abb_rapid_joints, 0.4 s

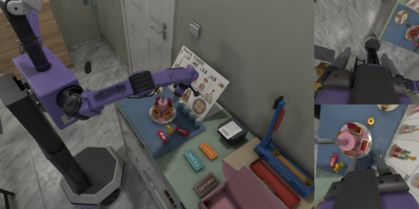R joints 122 35 21 69 -3 -79 -89, 576 -344 153, -10 26 -96, 94 33 -1, 53. L joints 157 34 55 78 16 -144 93, 443 226 543, 0 0 -100, 0 -100 0, 94. Torso joints 790. Base. Camera -56 -882 1056, 43 48 -76, 74 -67 0
T_ROB_R: MoveAbsJ [122.4,34.9,21.4,69.0,-3.1,-79.5,-89.1], vmax, fine, tool0;
T_ROB_R: g_MoveTo 53.4;
T_ROB_L: MoveAbsJ [156.9,34.3,55.4,78.0,15.6,-144.0,93.0], vmax, fine, tool0;
T_ROB_L: g_MoveTo 94.0;
Set_torso [789.7];
Set_base [0.0,0.0,0.0];

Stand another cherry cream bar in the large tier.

T_ROB_R: MoveAbsJ [129.7,35.8,13.2,77.5,-4.9,-67.6,-74.2], vmax, fine, tool0;
T_ROB_L: MoveAbsJ [156.9,34.3,55.5,78.1,15.5,-144.0,93.0], vmax, fine, tool0;
